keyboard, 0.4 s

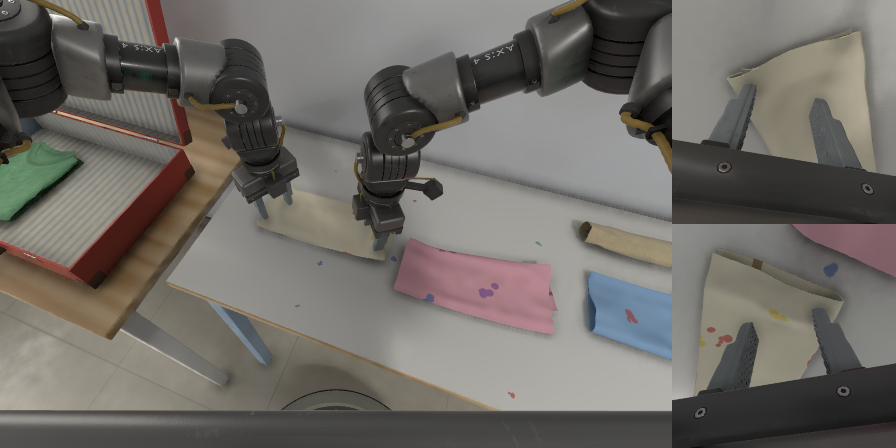R 75 531 351, 0 100 3, 24 3 -97, 49. L -125 532 419, 2 100 3, 79 -3 61, 48. Base. Head 0 55. Camera 569, 0 82 57, 100 0 0

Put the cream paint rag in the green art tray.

R> a5 s7 i1 e16 z3 L> f1 s9 q17 z5
